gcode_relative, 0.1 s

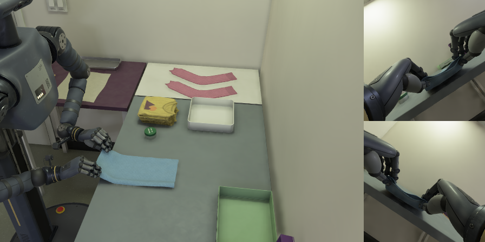R 283 -34 46, 81 25 -53, 51 14 85, 0, tips 15 36 125, 20 50 126, 4 51 126, -13 47 122, -28 49 109. L 283 86 46, 81 -27 -53, -51 14 -85, 0, tips 16 -39 125, 21 -52 126, 4 -49 127, -12 -47 121, -28 -49 109. Base. Camera 718 -981 1042, -9 79 -60, 99 12 1

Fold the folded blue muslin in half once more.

T1 G91 G1 X4.7 Y-0.1 Z7.2 A-0.2 B1.7 C-0.2 S0.0
T2 G91 G1 X4.9 Y-0.3 Z7.2 A-0.2 B1.9 C-0.1 S0.0
